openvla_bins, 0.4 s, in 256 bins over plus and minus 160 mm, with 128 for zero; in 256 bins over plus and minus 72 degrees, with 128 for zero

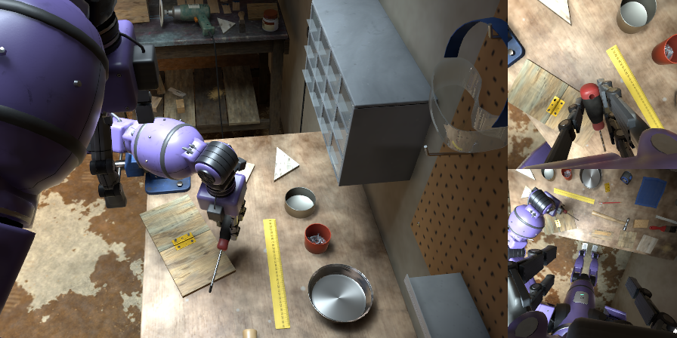R -161 -10 584, 0 69 73, 11 72 -68, 128. L -61 126 1155, 5 56 83, 97 18 -18, 31. Camera 1042, 0 -69 -73

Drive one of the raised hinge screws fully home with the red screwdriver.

128 128 128 128 128 128 255 99 98 103 155 173 153 1
